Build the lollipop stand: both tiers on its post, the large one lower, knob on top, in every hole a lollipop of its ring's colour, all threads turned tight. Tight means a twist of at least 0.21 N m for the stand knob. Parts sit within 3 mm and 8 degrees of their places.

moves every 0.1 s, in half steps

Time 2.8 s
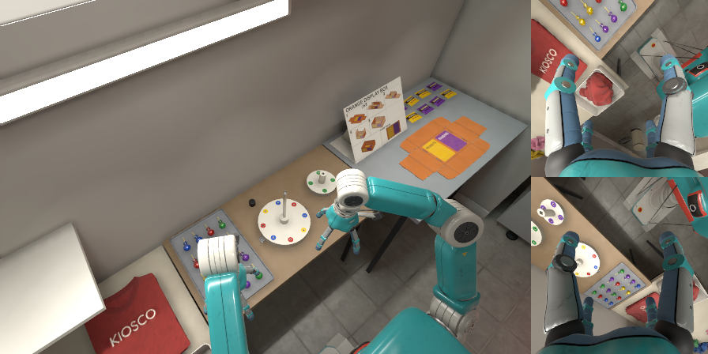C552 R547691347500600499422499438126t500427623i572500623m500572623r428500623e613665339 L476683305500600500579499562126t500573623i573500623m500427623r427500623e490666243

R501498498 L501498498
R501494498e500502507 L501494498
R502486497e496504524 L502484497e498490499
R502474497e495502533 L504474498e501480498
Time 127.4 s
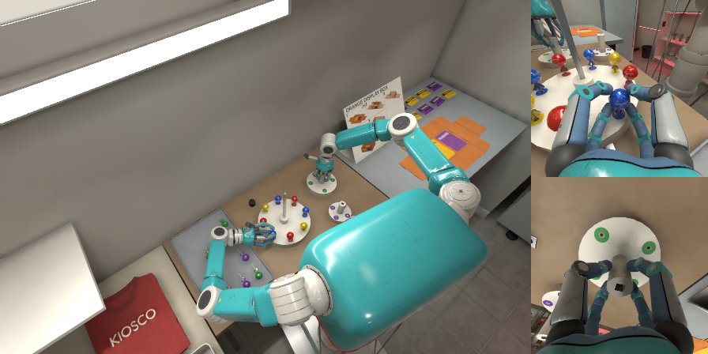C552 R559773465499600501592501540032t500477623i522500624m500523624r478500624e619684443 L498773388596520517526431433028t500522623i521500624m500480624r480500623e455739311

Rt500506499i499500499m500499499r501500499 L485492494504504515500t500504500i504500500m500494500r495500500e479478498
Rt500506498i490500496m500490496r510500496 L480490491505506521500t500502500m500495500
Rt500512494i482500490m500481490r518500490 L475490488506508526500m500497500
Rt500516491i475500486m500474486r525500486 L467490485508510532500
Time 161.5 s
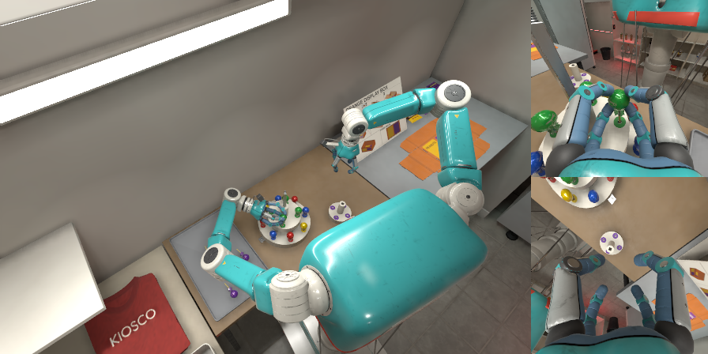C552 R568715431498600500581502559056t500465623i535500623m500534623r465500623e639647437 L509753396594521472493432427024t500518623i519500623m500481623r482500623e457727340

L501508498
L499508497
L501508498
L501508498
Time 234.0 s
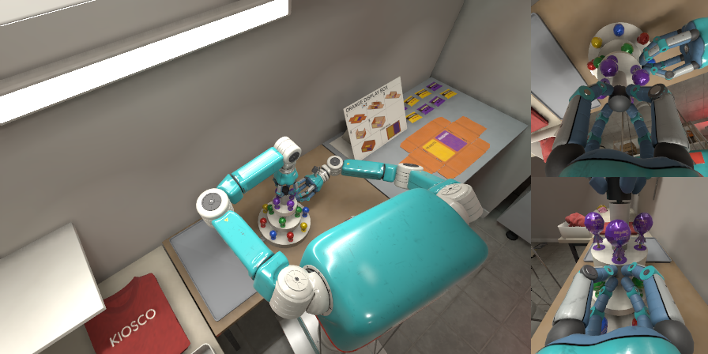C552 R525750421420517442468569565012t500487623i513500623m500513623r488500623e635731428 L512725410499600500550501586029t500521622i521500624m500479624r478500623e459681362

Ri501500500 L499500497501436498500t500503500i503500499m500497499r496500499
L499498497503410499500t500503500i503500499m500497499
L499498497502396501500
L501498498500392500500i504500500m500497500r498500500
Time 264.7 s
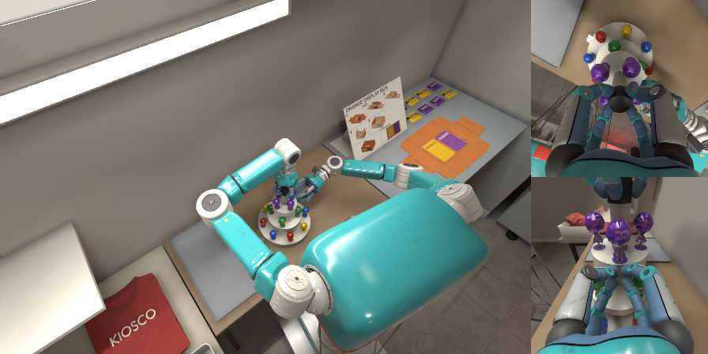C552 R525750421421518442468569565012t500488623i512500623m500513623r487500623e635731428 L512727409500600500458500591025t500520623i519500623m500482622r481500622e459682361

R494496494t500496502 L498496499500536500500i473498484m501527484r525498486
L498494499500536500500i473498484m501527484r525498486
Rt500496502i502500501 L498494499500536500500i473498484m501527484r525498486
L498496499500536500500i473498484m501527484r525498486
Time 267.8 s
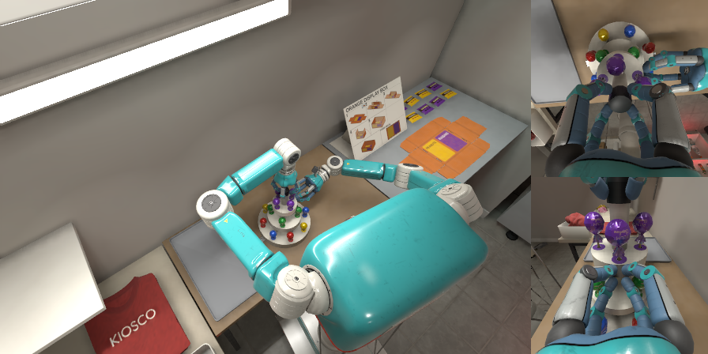C552 R525750421421518442468569565013t500487623i514500623m500513623r487500623e635731428 L512727409499600499518501598032t500524623i523500623m500478623r477500623e459682362

Rt500498501 L499498497500422500500t500501500
L501498498500424500500i503500500m500497500
Ri501500501 L501496498500442500500t500501500r498500500
Ri500500501 L499496497502462501500t500501500
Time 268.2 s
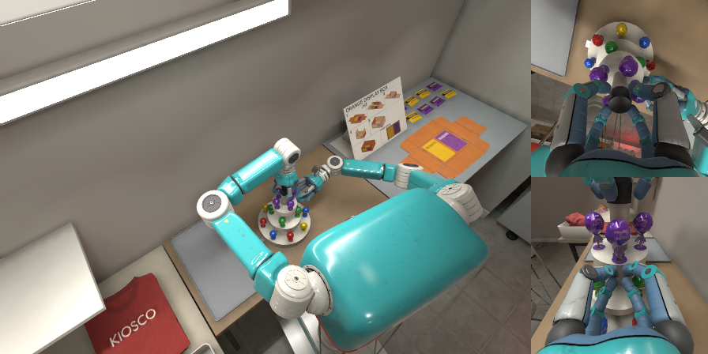C552 R525750421421518442468569565013t500487623i515500623m500513623r487500623e635731428 L512727409500600499470501595036t500525623i525500623m500475623r475500623e459683362

L499498497502482501500m500498500
Lm500499500
Rt500499501
Ri500500501 Lr499500501
Ri499500500 L499496497t500495500i495500500m500505500r504500501
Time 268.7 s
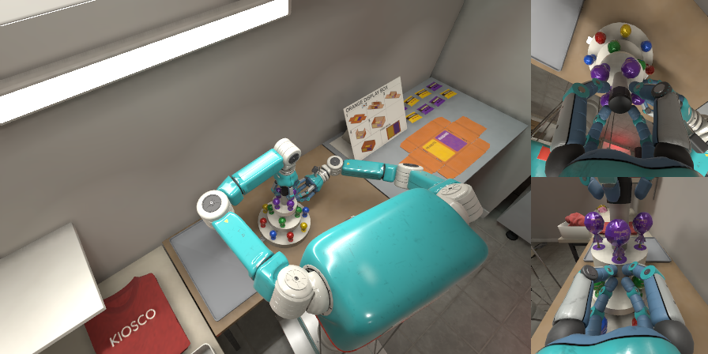C552 R525750421420518442468569565013t500487624i514500624m500513623r487500623e635731428 L512727409499600499459500591039t500526623i526500623m500474623r474500623e459683362

hold
Li495500500r505500500
Lt500495500i494500500m500505500r506500500
Lt500499500i495500500m500505500r506500500
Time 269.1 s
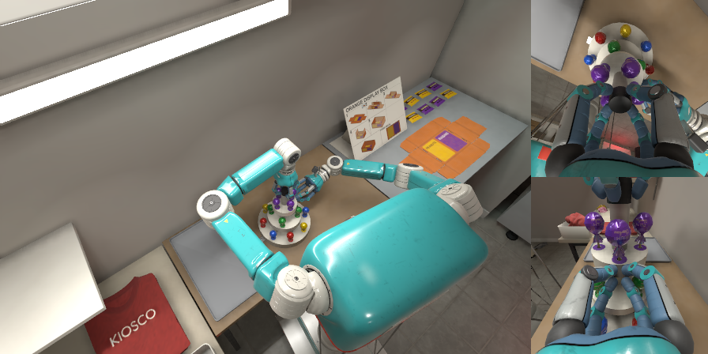C552 R525750421420518442468569565013t500487624i513500623m500513623r487500623e635731428 L512727409499600499459500591030t500522623i521500623m500478623r478500624e459683362

Rt500499500 Lt500501500i494500500m500505500r501500500
Lt500494497i491500496m500508496r510500495
Lt500483492i478500487m500522488r524500487
Lt500474485i467500476m500532477r535500476
Lt500474484i466500474m500534475r537500473
Li466500475r536500474
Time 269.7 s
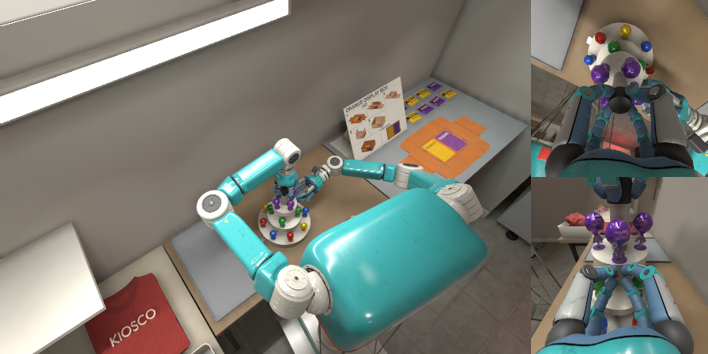C552 R525750421421518442468569565013t500487623i513500623m500513623r487500623e635731428 L512727409499600499459500591025t500520622i518500623m500481622r480500623e459683362

Lm500533476
L499496497501502498500
L499496497500510500500
L499496497500520500500
L499496497500524500500
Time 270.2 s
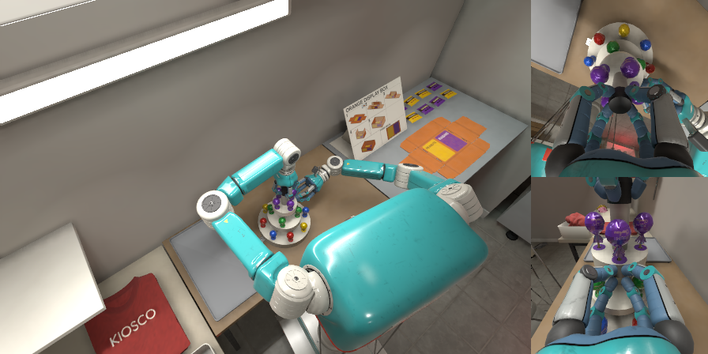C552 R525750421421518442468569565013t500487623i513500623m500513623r487500623e635731428 L512727409499600499463500593025t500519622i518500623m500481622r480500623e459683362

L499498497500498500500
hold
hold
L499498497500502500500
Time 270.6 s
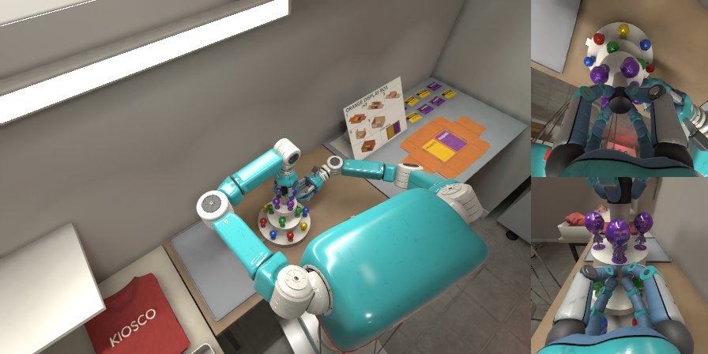C552 R525750421421518442468569565013t500487623i513500623m500513623r487500623e635731428 L512727409499600499464500593024t500519622i518500622m500481622r480500623e459683362

hold
hold
L499496497500504500500
L499496497500506500500
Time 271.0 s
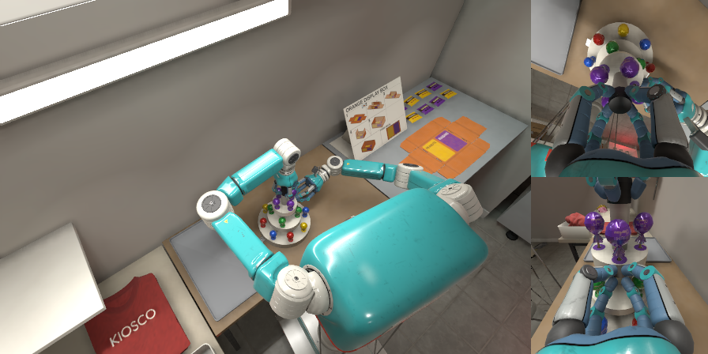C552 R525750421421518442468569565013t500487623i513500623m500513623r487500623e635731428 L512727409499600499465500594024t500519622i518500623m500481622r480500623e459683362

L499498497500508500500
L499498497500508500500
L499496497500506500500
hold
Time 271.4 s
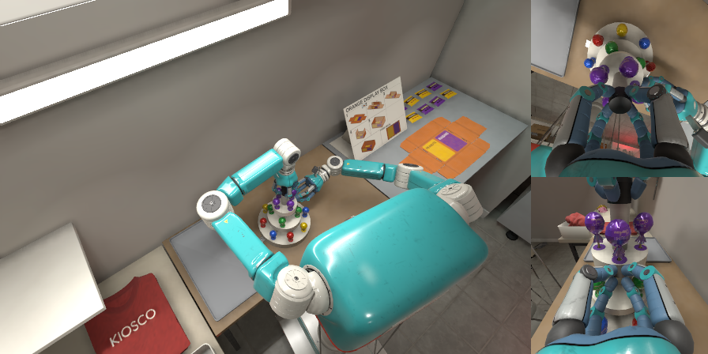C552 R525750421421518442468569565013t500487623i513500623m500513623r487500623e635731428 L512727409499600499469500595025t500519622i518500623m500481622r480500623e459683362

hold
Rt500493500i507500500m500506500r494500500 Lt500483492i476500486m499524487r526500486
Rt500483500i517500500m500514500r486500500 Lt500496499i494500498m500506498r507500498
Rt500481500i519500500 Lt500501500i501500500m500499500r499500500
Rt500482500i519500500 L499498497t500502500i502500500m500498500r498500500
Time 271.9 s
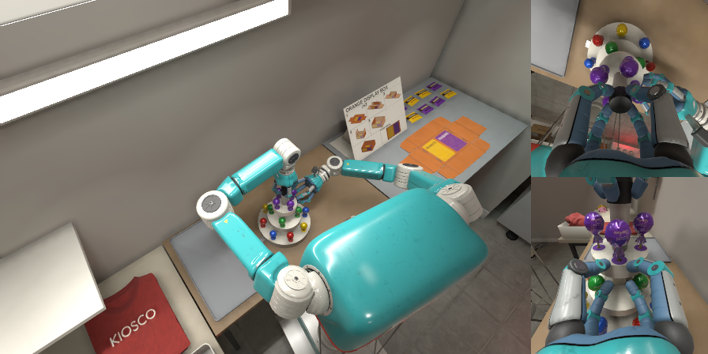C552 R524750421421518442468569565039t500471623i525500623m500524623r476500623e635731428 L512727409499600499469500595028t500521623i520500623m500479623r478500624e459683362

Rt500497500i511500500 Lt500503499i503500499m500497499r497500499
Rt500503500i500500501 Lt500505499i507500499m500495499r495500499
Rt500506500i496500500 Lt500515500i516500500m500485500r486500499
Ri495500500 Lt500513501
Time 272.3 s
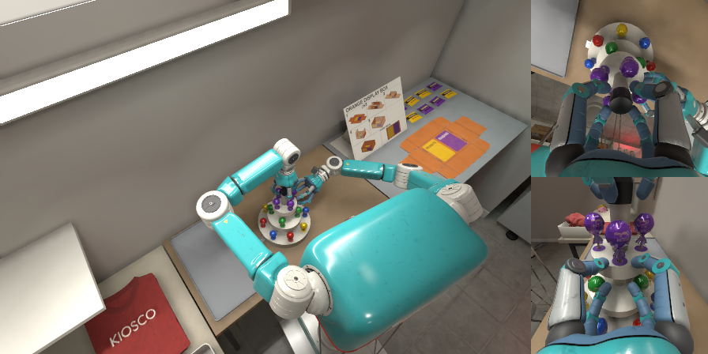C552 R524750420421518442468569565041t500472623i529500623m500527623r473500623e634731428 L512727409499600499470500595046t500531623i529500623m500471623r470500623e459683362

Rt500502500i496500500 Lr490500500
hold
hold
Li501500500
R503496499
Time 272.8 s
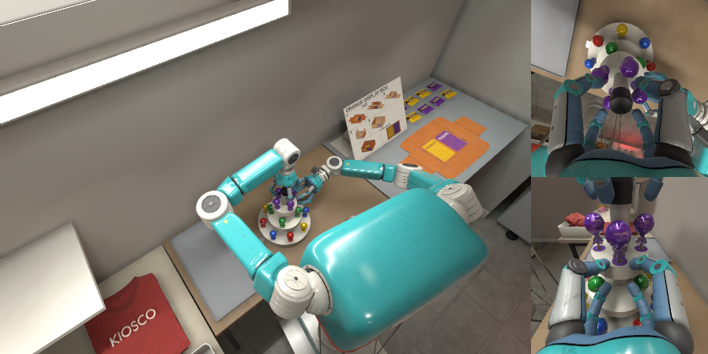C552 R524750420421518442468569565040t500474623i526500623m500527623r473500623e634731428 L512727409499600499470500595059t500536623i536500623m500464623r463500623e459683362

R508494503 L501496498
R517490511 L501494498
R530482523 L501492498
R545472533 L501488498
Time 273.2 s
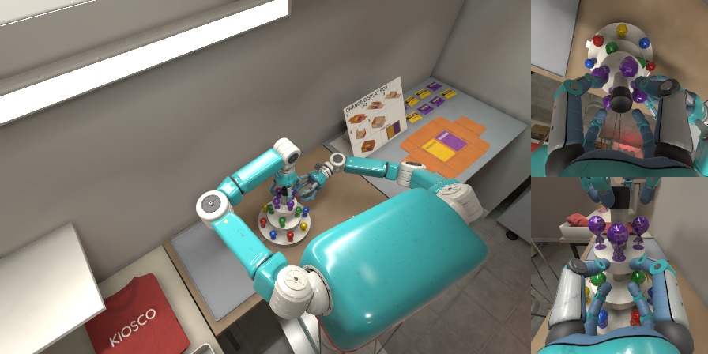C552 R529747424421518442468569565040t500474623i526500623m500527623r473500623e637730429 L512726409499600499470500595059t500536623i536500623m500464623r463500623e459683362

R558464539 L501482496
R562460544 L496474488501500498500
R554464539 L487462472502500497500
R540470527 L474454453502500497500e461474461
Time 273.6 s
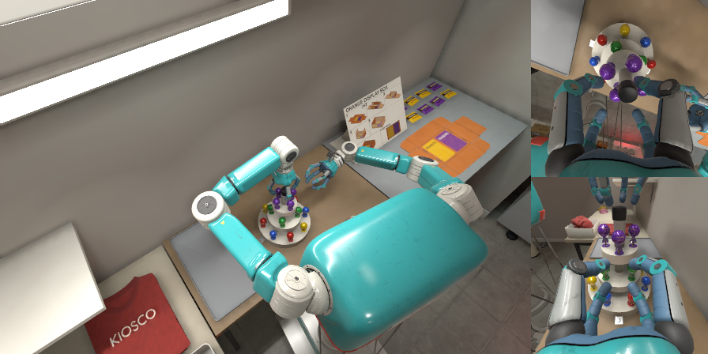C552 R541740433421518442468569565040t500474623i526500623m500527623r473500623e647726431 L510720405501600500470500595059t500536623i536500623m500464623r463500623e457681359

R525480517 L457454435502502497500e446454437
R516488508e509494504 L447456425e442456425
R508494503e504494501 L440458421499500502500
L440458428498498503500
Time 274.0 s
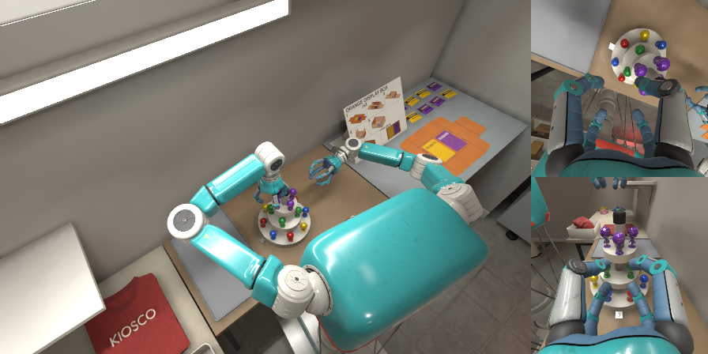C552 R544738435421518442468569565040t500474623i526500623m500527623r473500623e650723432 L498711389501600502470499595059t500536623i536500623m500464623r463500623e445672344

L449468439496500502500
L464472454496500502500
L477480470
L488488482499500502500
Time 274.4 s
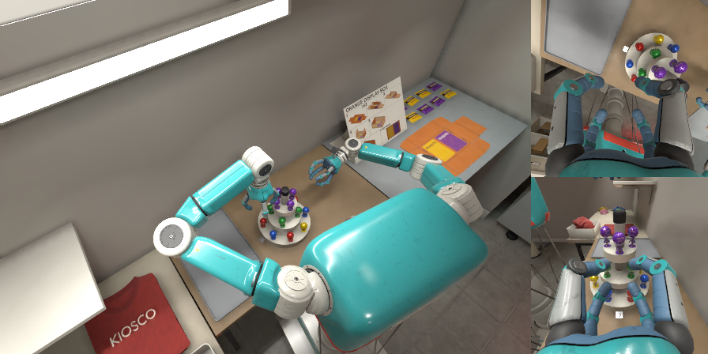C552 R544738435421518442468569565040t500474623i526500623m500527623r473500623e650724432 L490706381500600500470500595059t500536623i536500623m500464623r463500623e440669333

L494494491
hold
hold
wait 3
L503498499
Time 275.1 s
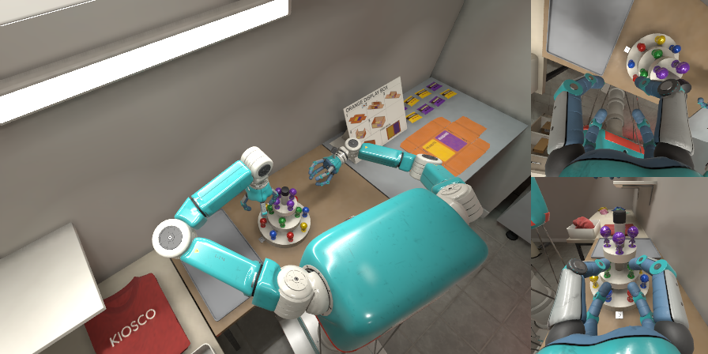C552 R544738435421518442468569565040t500474623i526500623m500527623r473500623e650724432 L490706380499600499470500595059t500536623i536500623m500464623r463500623e439669332

hold
hold
hold
hold
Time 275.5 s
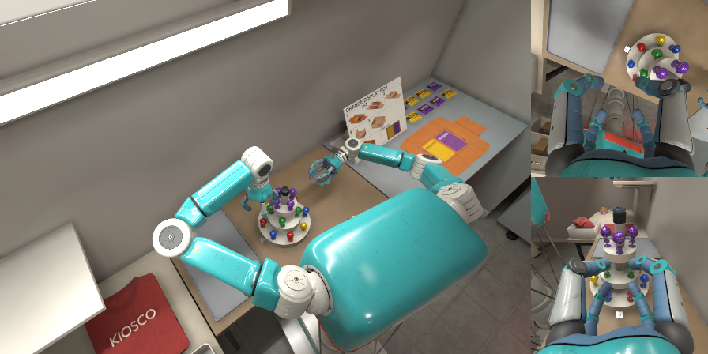C552 R544738435421518442468569565040t500474623i526500623m500527623r473500623e650724432 L490706380499600499470500595059t500536623i536500623m500464623r463500623e439669332

hold
hold
hold
hold
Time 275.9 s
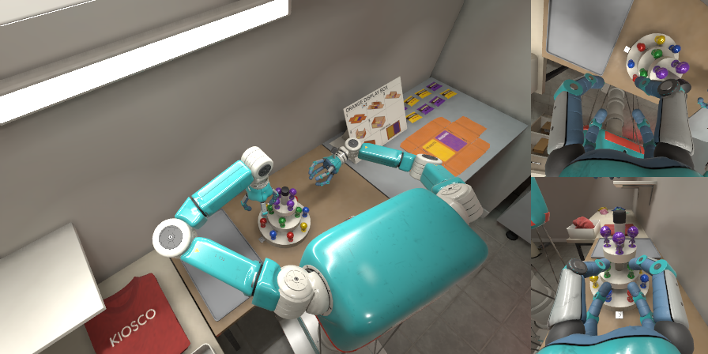C552 R544738435421518442468569565040t500474623i526500623m500527623r473500623e650724432 L490706380499600499470500595059t500536623i536500623m500464623r463500623e439669332

done
